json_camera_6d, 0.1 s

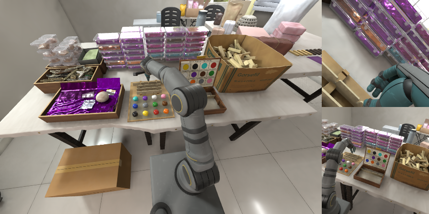R -88 -199 746, -1 53 85, -10 -84 53, 12, tips 12 27 104, 20 51 105, 5 52 105. Base. Camera 525, 0 -62 -78
{"arm": {"position": [-0.088, -0.199, 0.746], "rotation": [-0.995, 0.074, -0.062, -0.095, -0.842, 0.531], "gripper": 0.012, "thumb": [0.012, 0.027, 0.104], "index": [0.020, 0.051, 0.105], "middle": [0.005, 0.052, 0.105]}, "base": [0.000, 0.000, 0.000]}

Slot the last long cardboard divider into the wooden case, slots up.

{"arm": {"position": [-0.090, -0.197, 0.752], "rotation": [-0.995, 0.075, -0.065, -0.098, -0.845, 0.525], "gripper": 0.012, "thumb": [0.012, 0.027, 0.104], "index": [0.020, 0.051, 0.105], "middle": [0.005, 0.052, 0.105]}, "base": [0.000, 0.000, 0.000]}
